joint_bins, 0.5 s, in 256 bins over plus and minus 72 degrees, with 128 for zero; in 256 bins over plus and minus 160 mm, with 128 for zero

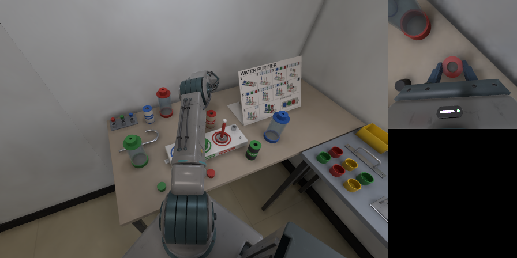R joints 53 74 -19 50 55 64 73, 498 -562 878, 46 18 -87, 34 -94 -1, 49. Torso joints 601. Base. Head -52 49. Camera -29 88 1610, 40 -52 -75, -79 -61 0

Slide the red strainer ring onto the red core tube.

128 119 128 134 125 132 126 103 128 128 128 128 128 128
